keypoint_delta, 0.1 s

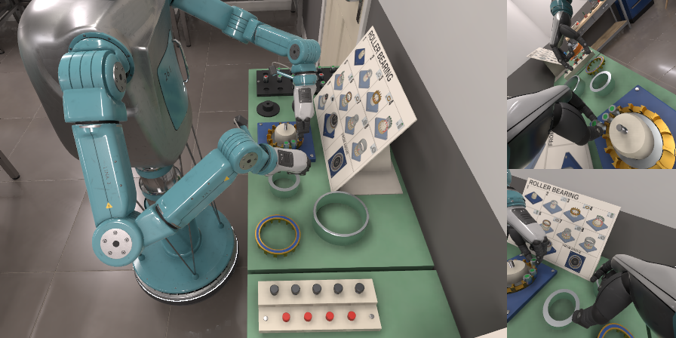R 59 662 584, 0 91 42, 100 0 1, 42, tips 15 7 124, 15 86 125, 7 44 74. L 107 713 773, 0 100 0, -6 0 100, 4, tips 15 -34 124, 16 -60 125, 7 -45 63. Base. Camera 1637, -3 75 67, 100 4 0

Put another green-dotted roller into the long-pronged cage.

R500500500504500500495500500t500500500i500500500m500500499 L499502501501500495500500504t503475490i505524489
